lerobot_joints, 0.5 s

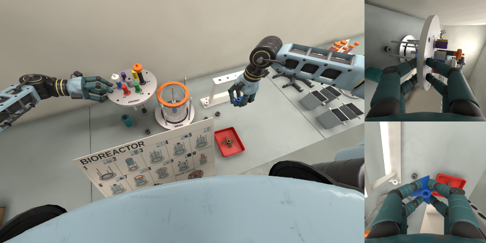R joints 95 72 -103 114 -92 82 23, 427 -307 173, 0 0 -100, -94 -34 0, 3, tips 19 -9 130, 19 10 130, -19 11 130, -19 -9 130. L joints 68 58 -85 68 -21 70 -101, 545 224 212, 10 -94 -34, 4 -33 94, 6, tips 19 7 130, 19 -15 130, -19 -15 131, -19 7 130. Torso joints 748. Base. Camera 119 -11 630, 47 -8 -88, -17 -99 0
{"right_j1.pos": 94.8, "right_j2.pos": 71.8, "right_j3.pos": -102.9, "right_j4.pos": 114.2, "right_j5.pos": -92.4, "right_j6.pos": 81.8, "right_j7.pos": 22.8, "right_grip.pos": 3, "right_thumb_x.pos": 18.6, "right_thumb_y.pos": -9.0, "right_thumb_z.pos": 129.9, "right_index_x.pos": 18.6, "right_index_y.pos": 10.2, "right_index_z.pos": 129.7, "right_middle_x.pos": -18.6, "right_middle_y.pos": 10.7, "right_middle_z.pos": 130.5, "right_ring_x.pos": -18.6, "right_ring_y.pos": -9.0, "right_ring_z.pos": 129.8, "left_j1.pos": 68.5, "left_j2.pos": 57.8, "left_j3.pos": -84.9, "left_j4.pos": 67.6, "left_j5.pos": -20.9, "left_j6.pos": 69.7, "left_j7.pos": -101.0, "left_grip.pos": 5, "left_thumb_x.pos": 18.5, "left_thumb_y.pos": 7.0, "left_thumb_z.pos": 129.5, "left_index_x.pos": 18.6, "left_index_y.pos": -15.2, "left_index_z.pos": 130.2, "left_middle_x.pos": -18.6, "left_middle_y.pos": -15.1, "left_middle_z.pos": 130.6, "left_ring_x.pos": -18.6, "left_ring_y.pos": 7.2, "left_ring_z.pos": 130.3, "t1.pos": 748.0, "forward.pos": 0.0, "left.pos": 0.0, "turn_left.pos": 0.0}

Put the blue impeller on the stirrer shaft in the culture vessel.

{"right_j1.pos": 98.2, "right_j2.pos": 43.7, "right_j3.pos": -97.8, "right_j4.pos": 102.4, "right_j5.pos": -84.9, "right_j6.pos": 86.3, "right_j7.pos": 38.4, "right_grip.pos": 0, "right_thumb_x.pos": 18.7, "right_thumb_y.pos": 3.3, "right_thumb_z.pos": 123.6, "right_index_x.pos": 18.6, "right_index_y.pos": -8.2, "right_index_z.pos": 120.2, "right_middle_x.pos": -18.6, "right_middle_y.pos": -11.2, "right_middle_z.pos": 118.5, "right_ring_x.pos": -18.6, "right_ring_y.pos": 9.1, "right_ring_z.pos": 120.8, "left_j1.pos": 68.9, "left_j2.pos": 58.2, "left_j3.pos": -85.1, "left_j4.pos": 68.2, "left_j5.pos": -21.3, "left_j6.pos": 69.5, "left_j7.pos": -100.5, "left_grip.pos": 0, "left_thumb_x.pos": 18.5, "left_thumb_y.pos": -13.1, "left_thumb_z.pos": 118.5, "left_index_x.pos": 18.6, "left_index_y.pos": 24.7, "left_index_z.pos": 99.3, "left_middle_x.pos": -18.6, "left_middle_y.pos": 26.8, "left_middle_z.pos": 96.6, "left_ring_x.pos": -18.6, "left_ring_y.pos": -24.8, "left_ring_z.pos": 109.3, "t1.pos": 747.3, "forward.pos": -0.1, "left.pos": 0.1, "turn_left.pos": 0.0}
